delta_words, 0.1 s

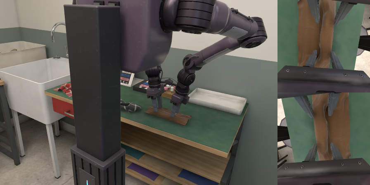R 200 537 1042, -16 98 12, 56 -1 83, 40. L 117 539 1097, 17 98 -10, -55 1 -83, 40. Base. Camera 1404, 1 38 92, 100 -2 0

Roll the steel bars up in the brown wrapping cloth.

R right 12 up 9 away 9 tipnear 2 tipright 2 close 3 L right 4 up 10 away 17 tipaway 1 tipleft 2 close 4 B500500500
